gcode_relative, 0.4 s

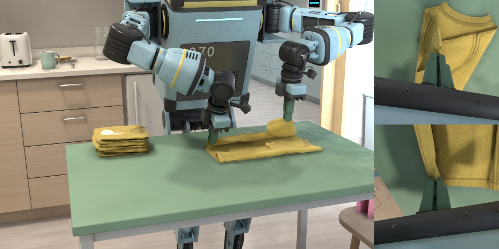R 364 -105 38, -44 -1 -90, 90 -1 -44, 3. L 391 142 94, -14 0 -99, 99 0 -14, 3. Base. Camera 1698 -567 469, -93 26 -26, 28 96 -2

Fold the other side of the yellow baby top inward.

T1 G91 G1 X9.8 Y0.1 Z-4.7 A0.2 B5.3 C0.0 S4.4
T2 G91 G1 X31.3 Y-0.1 Z-19.6 A0.2 B1.7 C0.0 S4.9
